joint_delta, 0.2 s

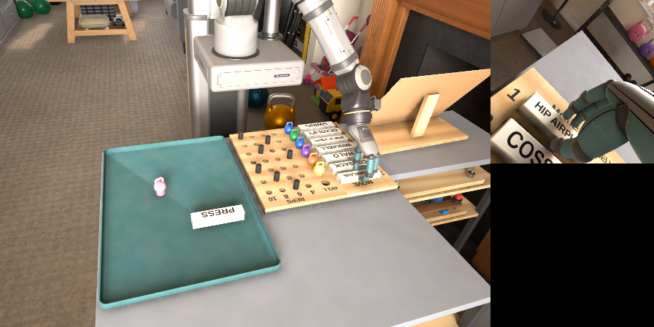R joints -2 56 28 97 76 -32 -72, 540 185 38, -2 -1 -100, 100 -2 -2, 27, tips 13 20 105, 19 60 105, 3 60 105. Torso joints 514. Base. Camera 1097 -300 548, -76 26 -60, 29 96 5

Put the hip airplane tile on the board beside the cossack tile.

R500500500500500500500503t500498500i499501500m500500500 B500500500
